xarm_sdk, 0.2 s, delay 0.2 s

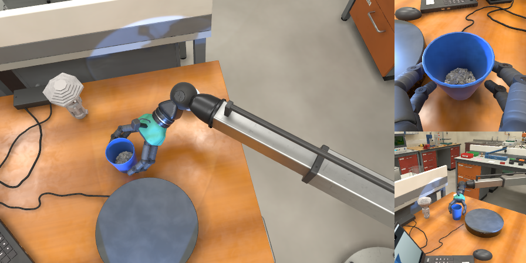R 1100 237 51, 31 78 -54, 93 -37 0, 89, tips 18 -55 147, 18 50 147, -18 49 147, -18 -50 147. Camera 738 400 946, 24 -34 -91, -83 -56 -1
arm.set_servo_cartesian([1099.7, 237.4, 50.7, -179.7, -57.1, 68.0])
arm.set_gripper_position(598)
arm.move_thumb(18.4, -55.2, 146.8)
arm.move_index(18.4, 49.5, 146.8)
arm.move_middle(-18.4, 49.5, 146.8)
arm.move_ring(-18.4, -49.5, 146.8)

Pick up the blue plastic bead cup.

arm.set_servo_cartesian([1102.5, 243.4, 51.0, -179.7, -57.1, 67.9])
arm.set_gripper_position(425)
arm.move_thumb(18.4, -41.3, 146.7)
arm.move_index(18.4, 37.8, 146.8)
arm.move_middle(-18.4, 37.8, 146.8)
arm.move_ring(-18.4, -37.8, 146.8)
